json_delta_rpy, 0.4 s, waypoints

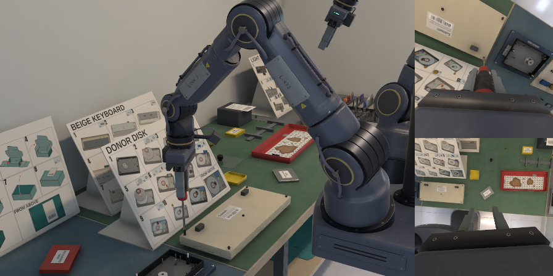R 326 -326 463, 39 5 -92, 15 -99 1, 38. L 489 209 166, 0 0 -100, -33 94 0, 29. Base. Camera -235 1229 754, 50 -80 -34, -85 -53 -2

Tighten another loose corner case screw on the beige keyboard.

{"right": {"position": {"x": 0.1, "y": -0.2, "z": -0.1}}, "left": {"position": {"x": 0.4, "y": 0.1, "z": 3.9}, "rotation": {"roll": -0.4, "pitch": -0.1, "yaw": 7.1}, "grip": 0.00}, "base": {"forward": -0.1, "left": 0.3, "turn_left": 0.0}}
